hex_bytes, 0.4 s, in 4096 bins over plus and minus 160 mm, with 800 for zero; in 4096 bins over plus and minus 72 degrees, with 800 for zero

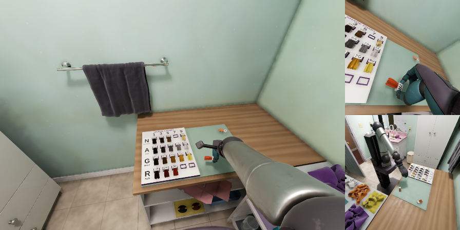R 201 552 389, 0 100 -1, 20 1 98, 8, tips 15 30 124, 15 63 125, 6 45 63, -10 43 56, -22 42 51. Base. Camera 639, 0 61 80, 100 0 0

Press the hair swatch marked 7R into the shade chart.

9C97C77FE7FD7FA4FEFFF800800800800800800800800800800800800800800800800800800
